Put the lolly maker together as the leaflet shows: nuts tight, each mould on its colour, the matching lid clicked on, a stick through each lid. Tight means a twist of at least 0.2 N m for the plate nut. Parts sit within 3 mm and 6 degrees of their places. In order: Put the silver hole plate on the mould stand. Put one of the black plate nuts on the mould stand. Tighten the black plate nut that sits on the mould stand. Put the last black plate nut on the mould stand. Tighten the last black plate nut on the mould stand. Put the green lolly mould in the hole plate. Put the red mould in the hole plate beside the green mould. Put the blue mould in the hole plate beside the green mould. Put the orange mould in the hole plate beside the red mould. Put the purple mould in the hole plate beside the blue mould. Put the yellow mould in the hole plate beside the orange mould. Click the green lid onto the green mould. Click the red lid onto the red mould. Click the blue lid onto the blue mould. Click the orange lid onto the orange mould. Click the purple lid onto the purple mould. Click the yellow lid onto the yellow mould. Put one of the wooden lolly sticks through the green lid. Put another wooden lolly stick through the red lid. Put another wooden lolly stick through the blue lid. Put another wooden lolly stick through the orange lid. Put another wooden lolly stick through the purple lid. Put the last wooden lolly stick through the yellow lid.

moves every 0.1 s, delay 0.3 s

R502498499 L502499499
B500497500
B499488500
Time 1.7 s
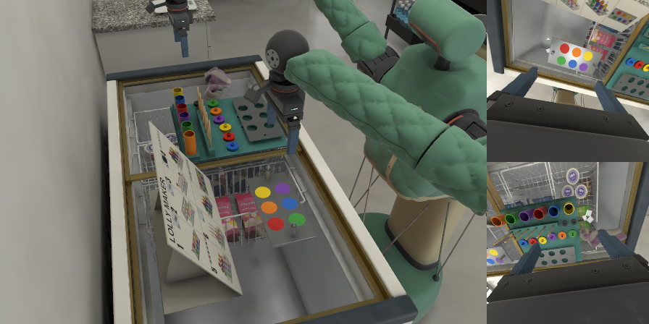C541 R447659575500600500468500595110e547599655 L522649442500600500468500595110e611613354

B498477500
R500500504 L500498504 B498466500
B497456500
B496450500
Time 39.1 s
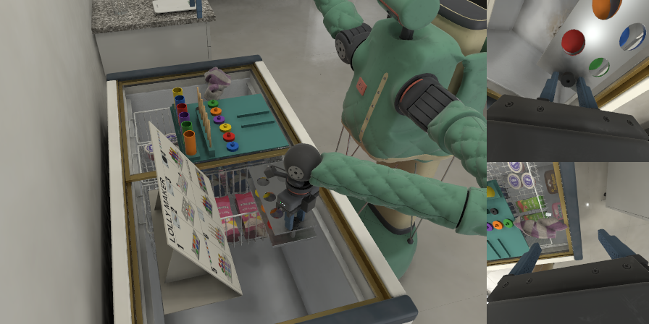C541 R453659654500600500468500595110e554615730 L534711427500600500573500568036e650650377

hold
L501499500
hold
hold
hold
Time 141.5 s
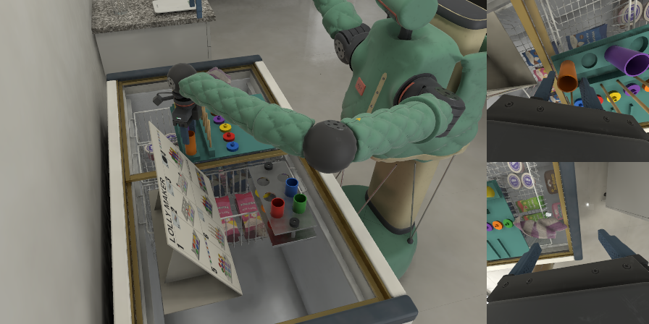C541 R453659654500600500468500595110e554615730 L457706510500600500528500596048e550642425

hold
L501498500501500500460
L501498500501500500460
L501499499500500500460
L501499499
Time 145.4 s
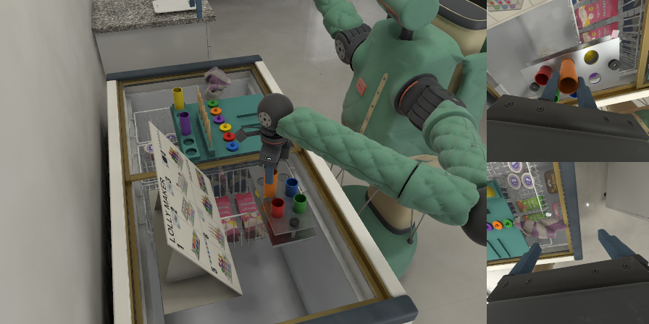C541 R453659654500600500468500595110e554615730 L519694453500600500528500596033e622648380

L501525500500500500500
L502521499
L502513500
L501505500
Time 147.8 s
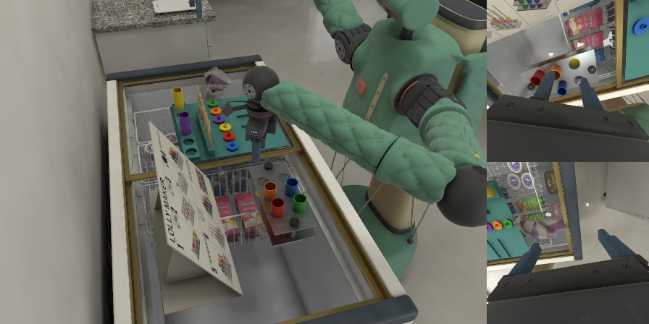C541 R453659654500600500468500595110e554615730 L509679465500600500528500596048e610639386

L465488541e451487531
L465492543e450489534
L465496543e451493535
L464497544e452493537
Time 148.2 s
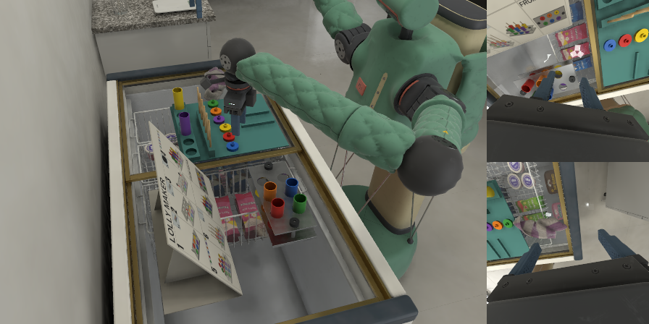C541 R453659654500600500468500595110e554615730 L493670484501600500528500596048e587628400

L465499543e454496538
L466499542e456497540
L465499542e457499542
L465499542e458500544
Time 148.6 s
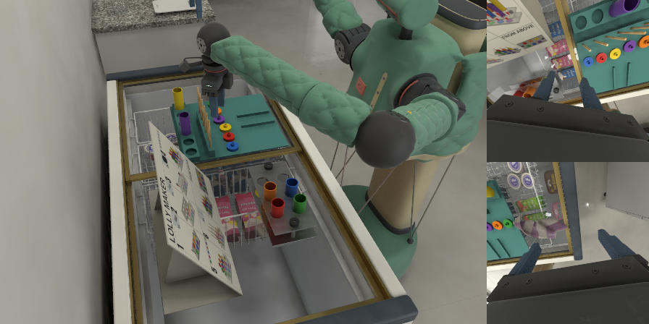C541 R453659654500600500468500595110e554615730 L478669502501600500528500596048e569624415

L465500542e460502544
L466503541e461505545
L468511539e463509544
L473520534
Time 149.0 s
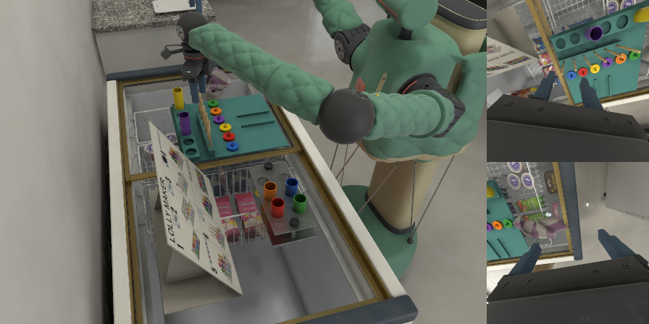C541 R453659654500600500468500595110e554615730 L463670520501600500527500596048e553623432

L481532523
L490540511
L496542503e487523505
L500535501
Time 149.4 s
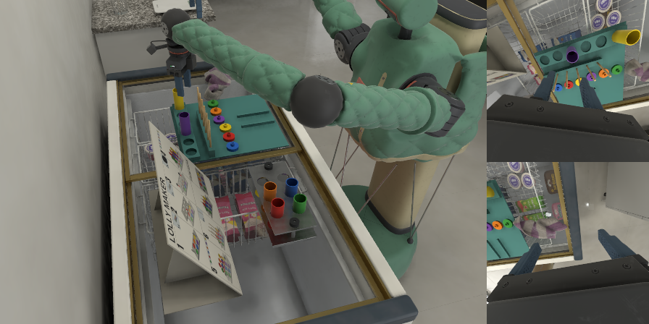C541 R453659654500600500468500595110e554615730 L452675534501600500528500596048e544625444

L502524501
L502515500
L501506500
L501501499
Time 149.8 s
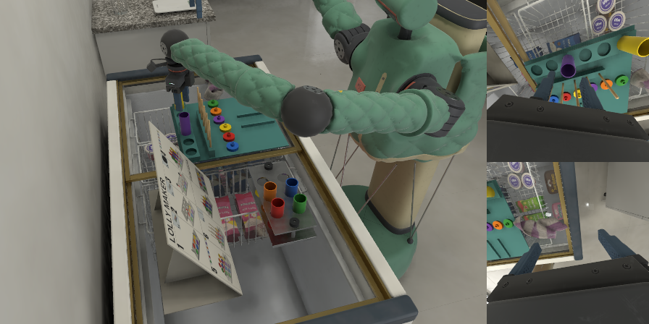C541 R453659654500600500468500595110e554615730 L450693536500600500528500596048e539633445

hold
hold
hold
L501504499
L501511499
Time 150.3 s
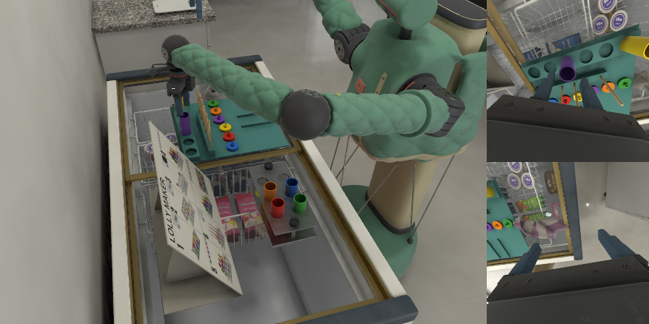C541 R453659654500600500468500595110e554615730 L450695536500600500528500596048e539634445

L501519499
L501523500
L502520500
L502512500e495508504
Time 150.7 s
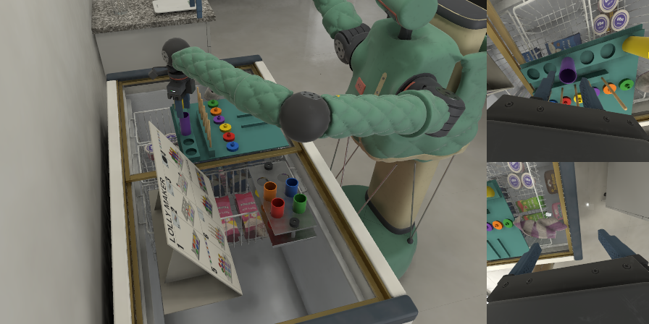C541 R453659654500600500468500595110e554615730 L450700536500600500528500596048e538637445

L502504499
hold
hold
hold
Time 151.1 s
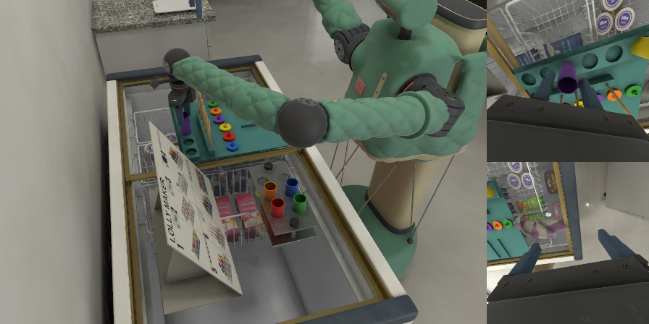C541 R453659654500600500468500595110e554615730 L450706536500600500528500596048e537639444

L501499499500500500460
L501499499500500500460
L501498500500500500460
L501498500500500500460
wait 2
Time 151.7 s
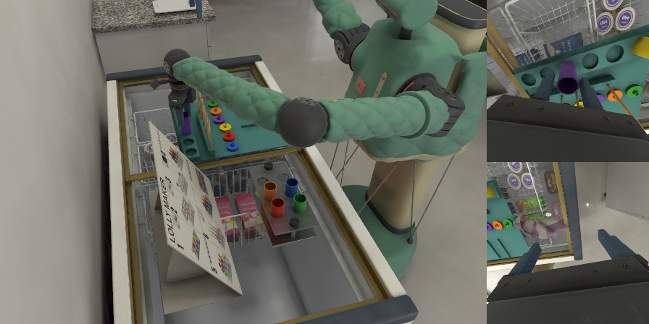C541 R453659654500600500468500595110e554615730 L450706536500600500528500596035e537639444

L501497499
L501492499
L502484499
L503472499
L503461498
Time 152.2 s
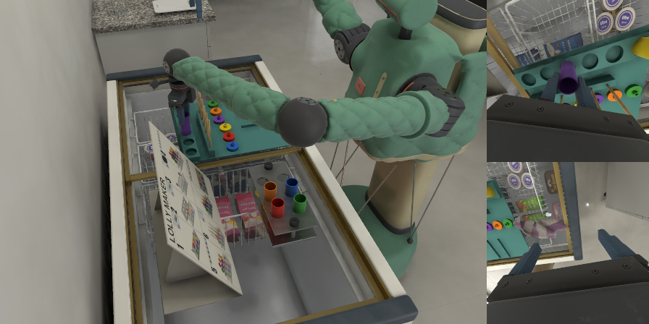C541 R453659654500600500468500595110e554615730 L450705536500600500528500596033e537639445

L505451497e504481506
L508444495e507477505
L512442491e510477501
L516445487e512481496
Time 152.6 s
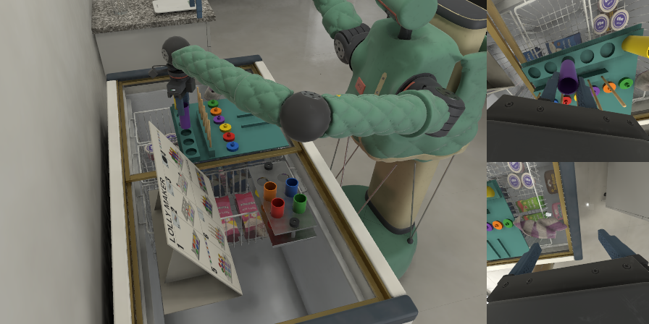C541 R453659654500600500468500595110e554615730 L451691535500600500528500596033e540632445

L525452480e517483487
L534463474e523487478
L541479468e527494469
L545491465e529500464
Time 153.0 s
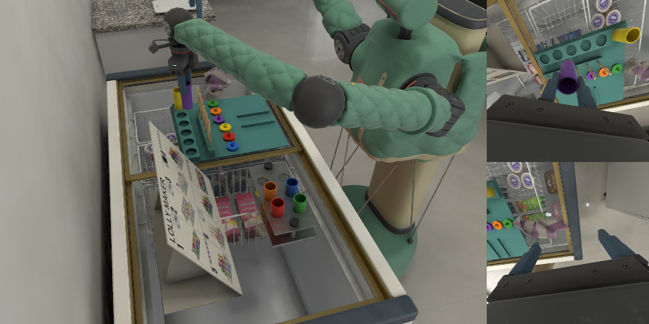C541 R453659654500600500468500595110e554615730 L455671532500600500528500596033e545624443

L547502463e531506461
L547508464e532509461
L547511464e533512462
L547512464e535513463
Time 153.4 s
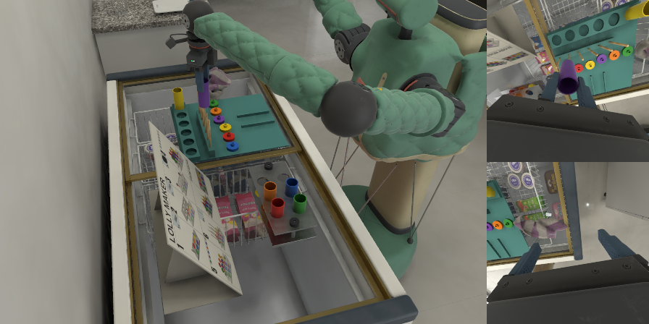C541 R453658654500600500468500595110e554615730 L474664516499600500528500596033e562620424

L547514464e537515464
L546514465e537515467
L546515465e539517467
L546516464e541519468
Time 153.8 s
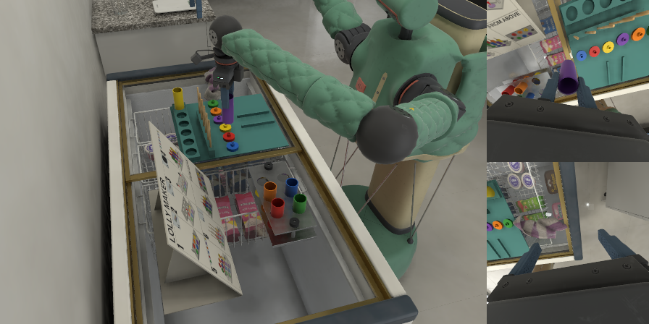C541 R453659654500600500468500595110e554615730 L491669503500600500528500596033e574623412

L545517465e541520471
L545519465e543522472
L544522467e544524473
L542525468e542525477
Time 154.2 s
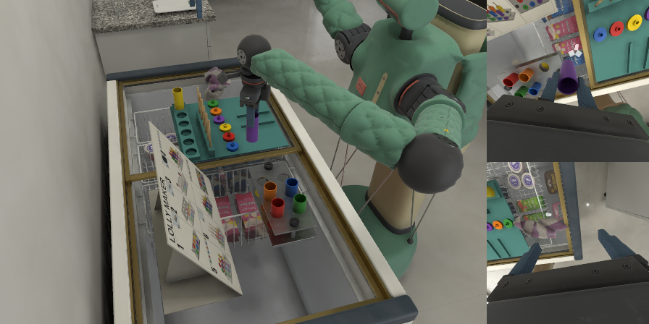C541 R453659654500600500468500595110e554615730 L509675489500600500528500596033e592629397

L533527475e534522482
L521525484
L511520492
L505513496
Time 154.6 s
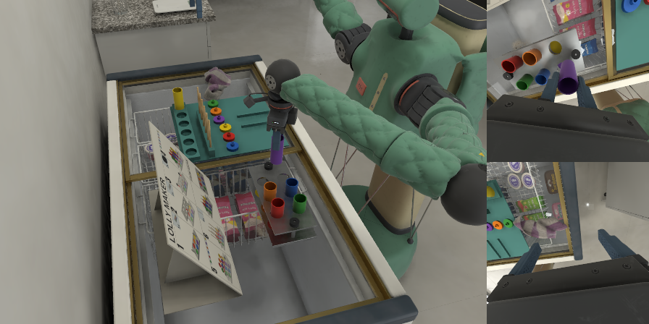C541 R453658654500600500468500595110e554615730 L528686474500600500528500596033e615640384

L503506499
hold
hold
L501498499
